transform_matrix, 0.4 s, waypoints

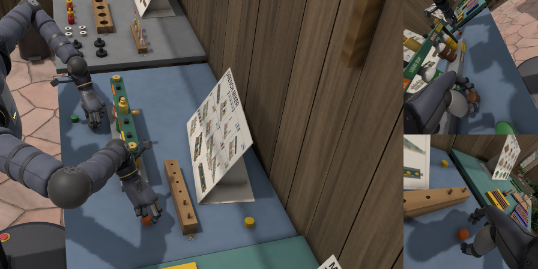R 473 -322 48, 0 0 -100, 50 -87 0, 53, tips 15 13 124, 23 81 125, 6 81 125, -10 40 66, -21 39 60. L 361 179 29, 0 0 -100, -35 94 0, 20, tips 15 -27 124, 25 -61 125, 6 -63 125, -10 -40 61, -21 -40 55. Base. Camera 315 -1221 1129, 26 72 -64, 96 -29 5
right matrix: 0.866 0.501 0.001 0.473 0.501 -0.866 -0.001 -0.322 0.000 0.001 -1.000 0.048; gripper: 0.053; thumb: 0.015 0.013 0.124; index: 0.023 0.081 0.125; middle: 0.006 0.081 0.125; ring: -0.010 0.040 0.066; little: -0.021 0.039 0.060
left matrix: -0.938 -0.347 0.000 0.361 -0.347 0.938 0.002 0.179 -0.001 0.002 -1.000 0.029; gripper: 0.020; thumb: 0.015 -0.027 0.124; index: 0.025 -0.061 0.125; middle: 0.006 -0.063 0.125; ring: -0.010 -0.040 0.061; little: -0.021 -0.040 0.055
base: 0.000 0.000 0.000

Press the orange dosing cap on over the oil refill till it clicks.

right matrix: 0.866 0.501 0.001 0.473 0.501 -0.866 -0.001 -0.322 0.001 0.001 -1.000 0.048; thumb: 0.015 0.012 0.124; little: -0.022 0.039 0.059
left matrix: -0.919 -0.394 0.002 0.350 -0.394 0.919 0.000 0.137 -0.002 0.000 -1.000 0.111; gripper: 0.005; thumb: 0.018 -0.052 0.115; index: 0.022 -0.048 0.121; middle: 0.005 -0.052 0.120; ring: -0.010 -0.041 0.057; little: -0.021 -0.040 0.052
